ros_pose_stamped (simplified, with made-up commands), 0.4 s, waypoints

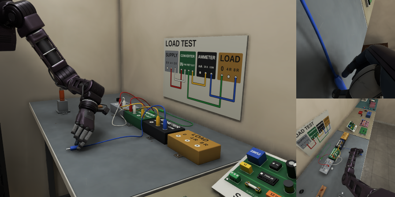R -116 -541 16, -36 36 -86, -71 -71 0, 14, tips 13 21 104, 13 58 105, 6 37 62, -8 33 55, -18 33 50. Base. Camera -749 -1009 337, 92 33 -21, 34 -94 0
pose: {position: {x: -0.1159, y: -0.5408, z: 0.0162}, orientation: {x: -0.890, y: 0.370, z: 0.246, w: 0.102}}
gripper: {position: 0.0136}
thumb: {thumb_x: 0.0128, thumb_y: 0.0211, thumb_z: 0.1042}
index: {index_x: 0.0127, index_y: 0.0577, index_z: 0.1053}
middle: {middle_x: 0.0056, middle_y: 0.0370, middle_z: 0.0620}
ring: {ring_x: -0.0080, ring_y: 0.0334, ring_z: 0.0554}
little: {little_x: -0.0182, little_y: 0.0326, little_z: 0.0500}
base: {forward: 0.0000, left: 0.0000, turn_left: 0.000}

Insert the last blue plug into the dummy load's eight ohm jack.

pose: {position: {x: -0.1157, y: -0.5410, z: 0.0164}, orientation: {x: -0.890, y: 0.370, z: 0.246, w: 0.102}}
gripper: {position: 0.0042}
thumb: {thumb_x: 0.0129, thumb_y: 0.0267, thumb_z: 0.1042}
index: {index_x: 0.0132, index_y: 0.0503, index_z: 0.1049}
middle: {middle_x: 0.0056, middle_y: 0.0370, middle_z: 0.0622}
ring: {ring_x: -0.0080, ring_y: 0.0334, ring_z: 0.0552}
little: {little_x: -0.0181, little_y: 0.0326, little_z: 0.0501}
base: {forward: 0.0000, left: -0.0001, turn_left: 0.000}
